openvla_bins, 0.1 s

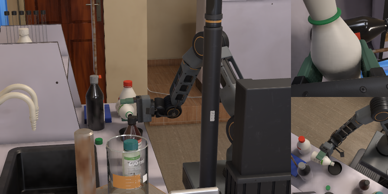R -84 51 1877, -99 7 -7, -5 -96 -27, 57. Camera 721, -1 -95 -32

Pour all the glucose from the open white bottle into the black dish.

128 128 127 147 127 131 128
